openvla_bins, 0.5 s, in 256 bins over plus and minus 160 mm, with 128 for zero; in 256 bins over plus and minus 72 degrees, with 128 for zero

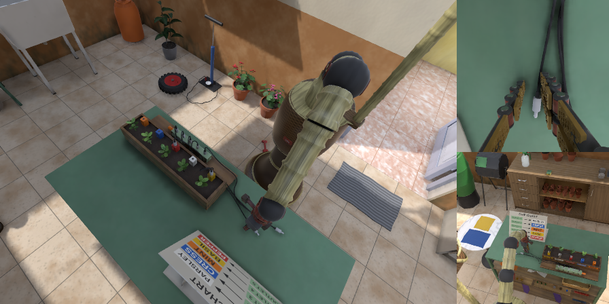R 87 303 885, -16 48 86, 72 -54 43, 26. Base. Camera 920, 9 -54 -84

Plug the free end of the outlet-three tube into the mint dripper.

141 133 126 119 140 134 51 128 128 128
